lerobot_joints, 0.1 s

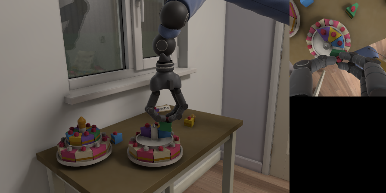R joints 119 17 -119 107 -63 22 -34, 710 5 146, -2 -1 -100, -85 -53 2, 4, tips 0 -15 158, 15 12 160, -15 11 160. Torso joints 593. Base. Camera 595 790 441, 23 -94 -25, -97 -23 -4
{"j1.pos": 119.3, "j2.pos": 16.5, "j3.pos": -119.4, "j4.pos": 106.8, "j5.pos": -63.2, "j6.pos": 21.7, "j7.pos": -34.0, "grip.pos": 3, "thumb_x.pos": 0.0, "thumb_y.pos": -14.7, "thumb_z.pos": 158.5, "index_x.pos": 15.2, "index_y.pos": 12.4, "index_z.pos": 160.1, "middle_x.pos": -15.2, "middle_y.pos": 10.8, "middle_z.pos": 159.7, "t1.pos": 592.7, "forward.pos": 0.0, "left.pos": 0.0, "turn_left.pos": 0.0}

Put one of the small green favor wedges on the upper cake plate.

{"j1.pos": 117.9, "j2.pos": 16.7, "j3.pos": -119.5, "j4.pos": 106.8, "j5.pos": -62.8, "j6.pos": 19.7, "j7.pos": -31.5, "grip.pos": 0, "thumb_x.pos": 0.0, "thumb_y.pos": -10.1, "thumb_z.pos": 156.3, "index_x.pos": 15.2, "index_y.pos": 7.7, "index_z.pos": 158.0, "middle_x.pos": -15.2, "middle_y.pos": 8.6, "middle_z.pos": 158.7, "t1.pos": 592.6, "forward.pos": 0.0, "left.pos": 0.0, "turn_left.pos": 0.0}
